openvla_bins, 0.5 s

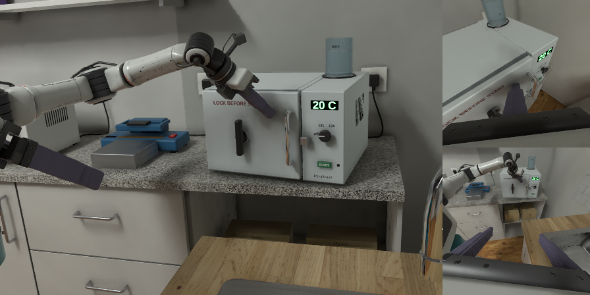R -219 24 588, 40 31 87, 86 20 -46, 128. L 123 -91 1167, 67 51 54, 52 20 -83, 0. Camera 445, -7 -96 -28

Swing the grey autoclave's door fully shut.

128 128 128 128 128 128 255 127 133 126 123 129 134 20
